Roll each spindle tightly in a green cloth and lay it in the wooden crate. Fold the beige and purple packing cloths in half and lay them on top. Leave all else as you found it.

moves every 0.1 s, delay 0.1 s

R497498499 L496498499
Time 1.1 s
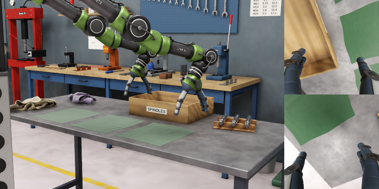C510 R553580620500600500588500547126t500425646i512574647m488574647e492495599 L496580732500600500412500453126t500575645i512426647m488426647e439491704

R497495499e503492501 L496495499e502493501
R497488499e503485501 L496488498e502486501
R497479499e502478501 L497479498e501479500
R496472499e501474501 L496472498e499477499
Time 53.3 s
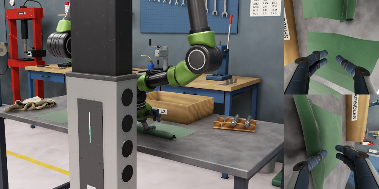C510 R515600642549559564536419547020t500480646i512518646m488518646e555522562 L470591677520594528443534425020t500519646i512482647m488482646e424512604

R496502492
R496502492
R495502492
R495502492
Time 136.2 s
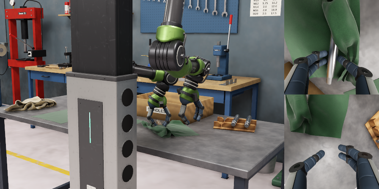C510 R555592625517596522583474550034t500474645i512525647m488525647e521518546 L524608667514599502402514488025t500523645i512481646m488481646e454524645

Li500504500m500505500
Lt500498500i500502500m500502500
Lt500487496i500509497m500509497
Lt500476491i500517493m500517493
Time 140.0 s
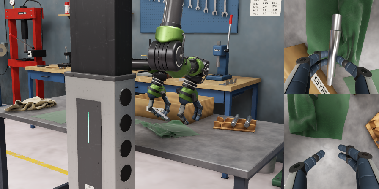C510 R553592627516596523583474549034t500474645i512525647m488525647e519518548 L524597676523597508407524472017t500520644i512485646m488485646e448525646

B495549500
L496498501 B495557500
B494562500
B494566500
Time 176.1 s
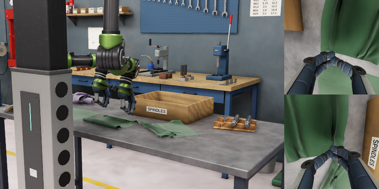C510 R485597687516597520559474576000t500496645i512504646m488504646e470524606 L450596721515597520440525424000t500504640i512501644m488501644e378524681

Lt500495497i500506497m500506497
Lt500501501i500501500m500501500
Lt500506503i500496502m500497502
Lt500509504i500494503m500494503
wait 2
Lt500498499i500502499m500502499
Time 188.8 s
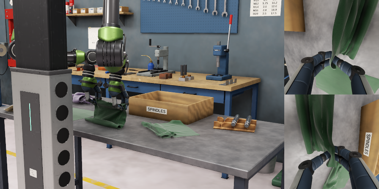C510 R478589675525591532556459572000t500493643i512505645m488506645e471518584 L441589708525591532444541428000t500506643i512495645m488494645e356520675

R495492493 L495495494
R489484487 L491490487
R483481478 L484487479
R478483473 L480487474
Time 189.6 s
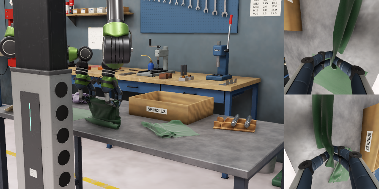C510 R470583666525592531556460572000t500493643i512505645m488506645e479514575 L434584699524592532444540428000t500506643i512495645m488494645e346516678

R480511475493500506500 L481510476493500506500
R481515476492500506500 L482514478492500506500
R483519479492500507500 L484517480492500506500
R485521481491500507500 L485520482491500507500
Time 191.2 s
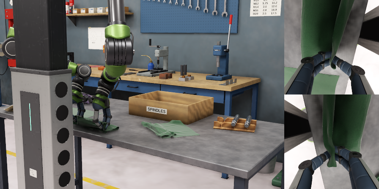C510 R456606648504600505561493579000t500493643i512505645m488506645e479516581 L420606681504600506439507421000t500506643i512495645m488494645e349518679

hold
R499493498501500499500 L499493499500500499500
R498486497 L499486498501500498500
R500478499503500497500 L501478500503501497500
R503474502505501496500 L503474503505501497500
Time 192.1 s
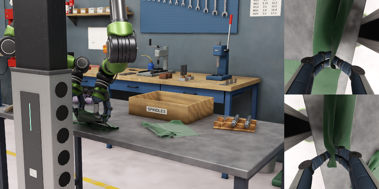C510 R457596649510599512561484577000t500493643i512505645m488506645e483514576 L422596683510599513438516423000t500506643i512495645m488494645e344516680

R515478519507501494500 L515478519508501494500
R518482521507501494500 L518481522507501494500
R520487524507501494500 L520486525507501494500
R521491526506501494500 L522490528506500495500
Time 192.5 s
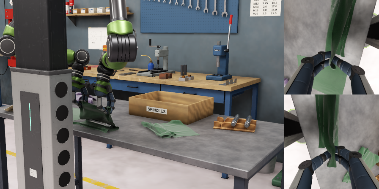C510 R462588655516596520561474575000t500493643i512505645m488506645e482513574 L427588689517596521439527425000t500506643i512495645m488494645e344515679

R522497529504501496500 L523496530505500497500
R523501530 L524501531502501499500
R524507530 L525508531
R524512530499501501500 L524513530499501501500
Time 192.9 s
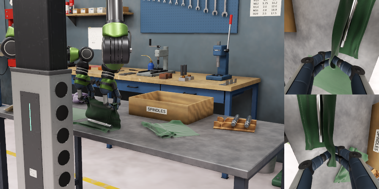C510 R469586664521594525560467573000t500493643i512505645m488506645e476515578 L434586698521594526440533427000t500506643i512495645m488494645e350518676

R523517528497501503500 L523518529497501503500
R521521526494501505500 L521522527495501505500
R519525524492501506500 L520526525492500507500
R517528521490501507500 L517529522491500508500
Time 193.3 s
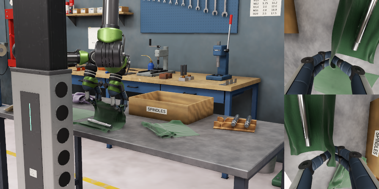C510 R477591673519596523562471573000t500493643i512505645m488506645e469520589 L442591708519595523438530427000t500506643i512495645m488494645e363522676

R515530518490501509500 L515531519490500509500
R512531515489501509500 L512531515490501509500
R509528511490500509500 L510528511490501508500
R506524507492500507500 L506524508492501507500
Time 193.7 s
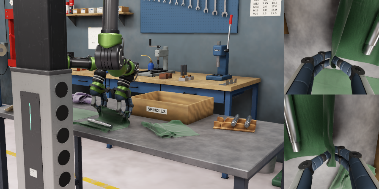C510 R482601679510599512565485575000t500493643i512505645m488506645e469523604 L447601714510599512436516425000t500506643i512495645m488494645e378524682

R503519503494500505500 L503519504494500505500
R501514501496501503500 L501515501496500504500
R500508500
R500504499499500501500 L500504499
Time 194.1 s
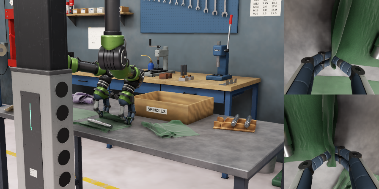C510 R483608681503600503565496576000t500493643i512505645m488506645e471524614 L449608716503600504435505424000t500506643i512495645m488494645e387524686

hold
hold
hold
R500500501t500513493m500489495 L500500501t500488494m500510496
R501501502t500501498i500501499m500501499 L501501502t500500499i500498500m500499500
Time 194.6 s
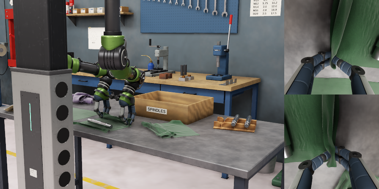C510 R483609681502600502565497576000t500493643i512505645m488506645e471524615 L449609716502600503434504425000t500506643i512495645m488494645e388524687

R502501503t500478503i500524502m500523502 L502501503t500523504i500478503m500477503
R503501503t500466503i500535502m500532502 L503500503t500538503i500463502m500468502
R503500503t500465503i500535503m500540502 L503500503499500500500t500541502i500467502m500461501
R502502502t500467500i500532499m500533499 L502502502t500537499i500474499m500472499
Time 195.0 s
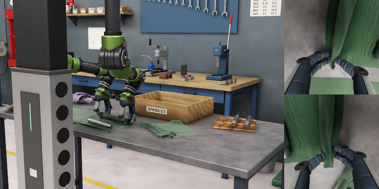C510 R484609682502600503565497576023t500480645i512520647m488520647e472524616 L450609717502600503435504425023t500520645i512479647m488479647e389524688

R502502502t500473498i500515499m500516499 L501503503t500527498i500487499m500486499
R502502502500500500500t500479498i500506499m500504499 L501503503t500518497
R503502502t500487498m500498500 L502502503t500510499
R503501502t500494499 L502501502501500500500t500503500
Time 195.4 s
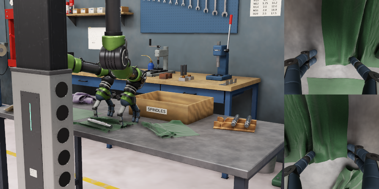C510 R485609683502600502565498576085t500446644i512547647m488548647e472525618 L450609718502600501434502425086t500558643i512455647m488454647e391524689

R503500503t500499500 L502500503t500498501
R503500503t500503501m500499500 L502500503t500494502
R503500503t500506501 L503500503t500491502
R503500503t500508502 L503501503t500489502
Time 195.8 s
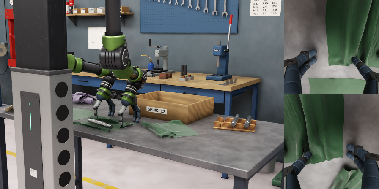C510 R486609684502600502565497576088t500441643i512546647m488546647e472525619 L451609719501600502434502425089t500560643i512454647m488454647e392524690

R503500503500500500500t500509502 L503501503t500489502
R503500504t500509502 L503501504t500489501
R503501504t500509501 L503502504t500490501
R503501504t500508501 L503502504t500491501
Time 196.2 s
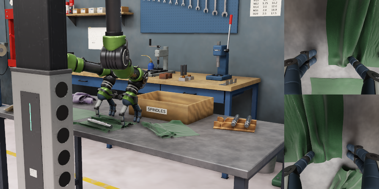C510 R487609685501600502565498576081t500448645i512546647m488546647e473524621 L452609720501600501434502425080t500551645i512454647m488454647e394524691

R503501503t500507500 L503502504
R503502503 L503502503
R503502503 L503502503501500499500
R503501503 L502502503
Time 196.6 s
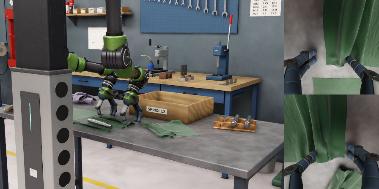C510 R488609687501600501565498576074t500454645i512546647m488546647e473524622 L453609722501600501434501425074t500546646i512454647m488454647e396524692

R503501504 L503502504
R503501504t500501501 L503503504t500498500
R503501504500500500500 L503503504
R503501503 L502502503t500499500
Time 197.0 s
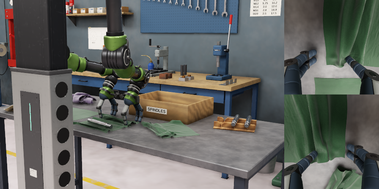C510 R489609688501600501565498576074t500455645i512546647m488546647e474524624 L454609723501600501434501424074t500545646i512454647m488454647e397523693

R503502502t500501500 L502502503501500499500t500499500
R502502502 Lt500499500
Rt500501500 L501502501t500499500
Rt500501500 Lt500499500
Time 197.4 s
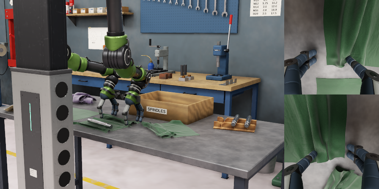C510 R490609689500600500565500576075t500454646i512546647m488546646e475524625 L455609724501600501434501425075t500546645i512454647m488454647e398523693

Lt500499500
R500501500t500501500
Rt500500501 Lt500499501
hold
R500500500501500498500 L500500499t500499501
R499497500502500498500t500501500 L499498499502500498500
R498493498504500496500 L498493498504500497500t500499500
R497487496506501495500 L497488496506500495500
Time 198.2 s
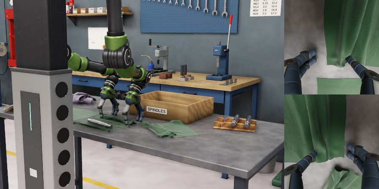C510 R490609689501600501565499576076t500453646i512546647m488546646e475524625 L456609724501600501434502425076t500547646i512454647m488454647e398523693

R495482493507501494500t500500499 L495483493507501494500
R493480491508501493500 L493481491507501493500t500501500
R493482491507501494500t500499500 L493482491507501494500
R494486492506501495500 L494486492505501495500
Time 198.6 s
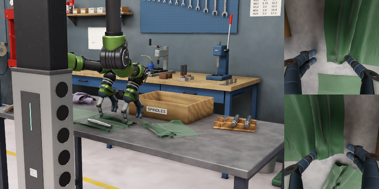C510 R489604688507599508566490575075t500454645i512546647m488546646e472525617 L455604723507599508434510425075t500546646i512454647m488454647e391524689

R496491495 L496491495504501497500
hold
hold
hold
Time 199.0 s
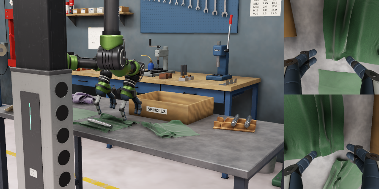C510 R488601686511599513566483573076t500453646i512546647m488546646e470524611 L453601721511599513434517427076t500547646i512454647m488454647e385525685

hold
hold
hold
hold
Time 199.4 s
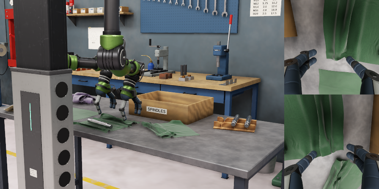C510 R488601686511599513566483573076t500453646i512546647m488546646e470524611 L453601721511598513434517427076t500547646i512454647m488454647e385525685

R497499497t500508500i500492500m500491500 L497499496t500492500i500509500m500508500
R494499494t500511500i500488500m500488500 L494499493t500489500i500512500m500512500
R490499489t500511500i500488500m500488500 L489498488t500489500i500512500m500512500
R487498484t500512500i500488500m500488500 L485498484t500488500i500512500m500512500
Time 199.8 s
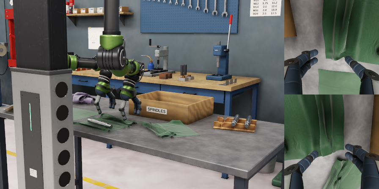C510 R488600686511599513566483573069t500456646i512543647m488542647e470524610 L453600721511598513434517427069t500544646i512457647m488457647e384525685

R484497481500501500500t500512500i500488500m500488500 L482497480t500488500i500512500m500512500
R482497479t500513500i500488500m500488500 L480498478499501500500t500487500i500512500m500512500
R480497478t500512500i500488500m500488500 L479497477t500488500i500512500m500512500
R480498477499500501500t500508498i500494499m500494499 L479497477t500495498i500503499m500504499
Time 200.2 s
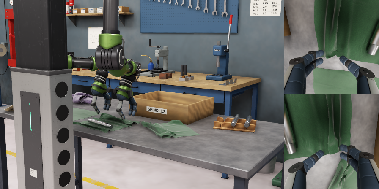C510 R483600680512599513566483573036t500473646i512527647m488526647e469523604 L447600715511598513434517427036t500527646i512474647m488473647e378524681

R480497478t500503500i500497500m500497500 L479497476t500485495i500511497m500511497
R480497477499501501500t500507498i500495499m500495499 L479498476t500497499i500502499m500502499
R480497477t500516494i500487496m500488496 L479498476500501501500t500488497i500510498m500509498
R480498477t500503499i500497499m500498499 L479498476t500505503i500499502m500499502
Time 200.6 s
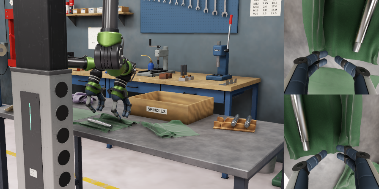C510 R476599673511599512567484573022t500481645i512520646m488519646e469522596 L441599707511599512433517427014t500514643i512483645m488483645e370523678

R480499476499500501500t500495502i500502501m500502501 L479498476499501501500t500496499i500503500m500504500
R480500477499500502500 L479500476498500501500t500507503i500496502m500497502
R480502476498500502500 L480501476497500502500t500504501
R480503476497500503500 L480503476497500503500
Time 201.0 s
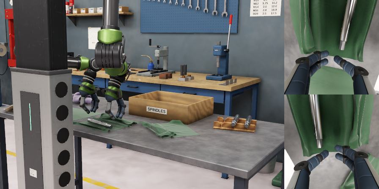C510 R470598666511599511567485573017t500483645i512517646m488517646e470520589 L434598699510599512433516428012t500514644i512485646m488485646e362521676

R480503477497500503500 L480504476497500503500i500499500
R480504477497500503500 L481504477497500503500t500501500
R483507480497500503500 L483507479496500503500
R485511483497500503500 L486510482496500503500
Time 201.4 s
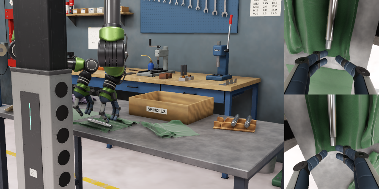C510 R463599658508599508568489573020t500481646i512518646m488518646e473518584 L428600692507599509432511427019t500519645i512482647m488482647e356520676

R490512487497500503500 L490513487
R493511492498500503500 L493512492497500502500
R497508496498500502500 L496508496
hold
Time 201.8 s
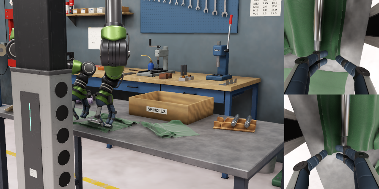C510 R459603653505600505568493573020t500481646i512518646m488518646e475518583 L424603687505600506432507427019t500519645i512482646m488482647e354519677

hold
hold
hold
R501504499500500501500 L501505500499500501500
R503509500499500502500 L501509500499500502500
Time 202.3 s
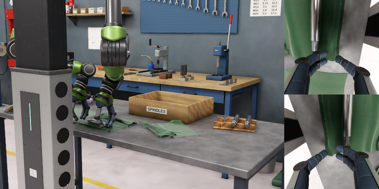C510 R459604653504600503568495573020t500481646i512518646m488518646e475518583 L423604686504600504432505427019t500519645i512482646m488482647e354519677

R503512500 L501512500
R502511501 L501511500499500501500
R500510500 L501510500
R500507500 L500508500
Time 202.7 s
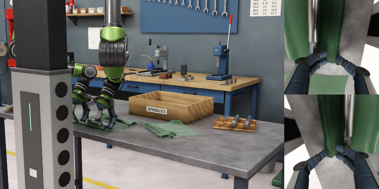C510 R460607653502600503568497573020t500481646i512518646m488518646e473518585 L423607686502600503432503427019t500519645i512482646m488482647e357520678

R500505499
R500503500 L500503500
R500503500
hold
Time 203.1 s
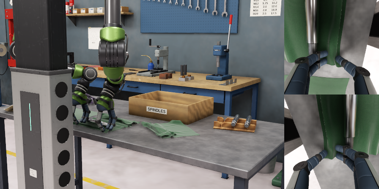C510 R460609653502600503568496573019t500481646i512517646m488518646e473518585 L424609686502600502432503427019t500518645i512483646m488482647e357520678

Ri500501501
Lt500502501
hold
Ri500502501 Li500499500
Rt500505500i500496500m500496500 Lt500497501i500504501m500506500
R502503501 L501502502
R503503502t500505500i500495500m500496500 L502502503t500496500i500505500
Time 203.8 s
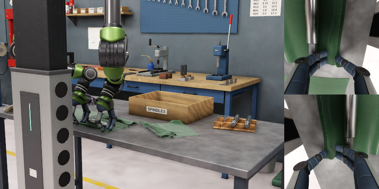C510 R460609653502600503568496573018t500482645i512517647m488517646e473518585 L424609686502600502432503427018t500518645i512483646m488483647e358520678

R503502504t500504500i500495500m500496500 L503502503t500496500i500506499m500506499
R503502504t500503501i500495500m500496500 L503502503t500496501i500506500m500506500
R503501504t500503501i500495500m500496500 L503502503i500505500m500505500
R504501503t500503501i500495500m500496500 L503502504t500497501i500505500m500505500
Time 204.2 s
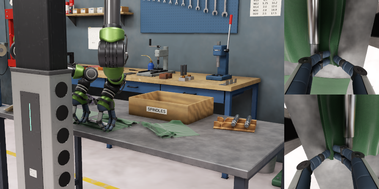C510 R460609653502600503568497573005t500489645i512510646m488512646e473519586 L424609687502600502432503427005t500512645i512489647m488490646e358521678

R504502503t500504500i500495500m500496500 Lt500496500i500505500m500505500
R503502502t500504500i500495500m500496500 L502502503t500496500i500505500m500505500
Rt500504500i500495500m500496500 Lt500496500i500505500m500505500
Rt500499500i500495500m500496500 Lt500501500i500506500m500505500
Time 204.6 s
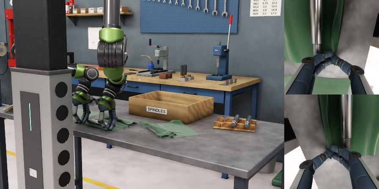C510 R461609654502600503568497573000t500493645i512505647m488508646e472519587 L425609688502600502432503427000t500508645i512494647m488495647e359521678

Rm500495500 Lt500492497i500507497m500507497
Ri500499499m500495500 Lt500484492i500513493m500513493
Rt500501500i500498499m500499500 Lt500477488i500516491m500516491
Rt500509497i500493497m500495497
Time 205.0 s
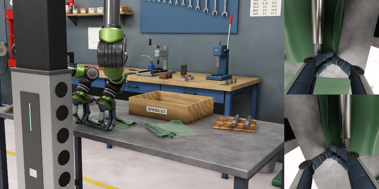C510 R462609655502600503568497573000t500491645i512503647m488504647e472519587 L426609688502600502432503427000t500509646i512496647m488497647e360521678

Rt500516493i500487494m500490494
Rt500520489i500483491m500485492
hold
R501501500
R501499500 L500499501
R501496500 L500496501
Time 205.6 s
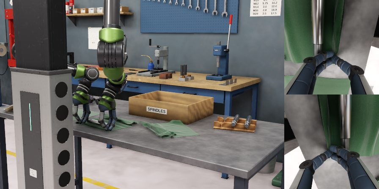C510 R461609655502600503568497573000t500493645i512503647m488504646e472519587 L426609688502600502432503427000t500508645i512496647m488497647e360521678

R501492501 L502493503
R502489502 L503490504t500479489
R503488503 L504489505
R503489503 L504489505
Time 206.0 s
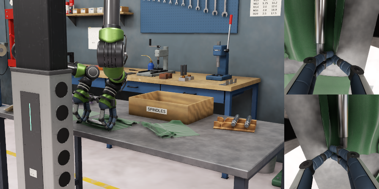C510 R462607655502600503568497573000t500493645i512503647m488504646e472519587 L426607689502600502432503427000t500508645i512496647m488497647e360521677

R503492502 L504492504
hold
hold
hold
